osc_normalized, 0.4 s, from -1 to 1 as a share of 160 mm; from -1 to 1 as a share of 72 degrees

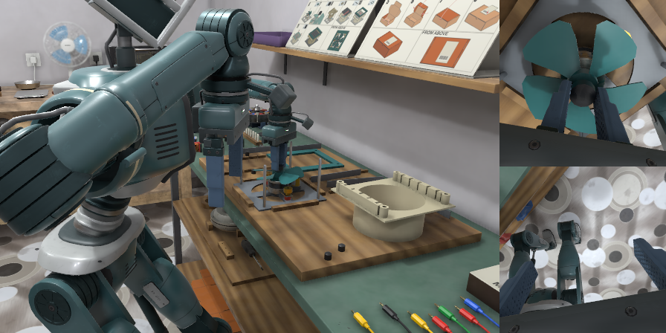R 299 -268 1099, 0 0 -100, 0 -100 0, 110. L 303 368 914, 0 0 -100, -46 -89 0, 27. Base. Camera 441 -858 1333, -17 93 -33, 98 18 1

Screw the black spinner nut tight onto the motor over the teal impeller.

[0.000, 0.000, 0.000, 0.000, 0.000, 0.000, -1.00, 0.001, 0.000, -0.007, 0.000, 0.000, -0.511, 0.99, 0.000, 0.000, 0.000]
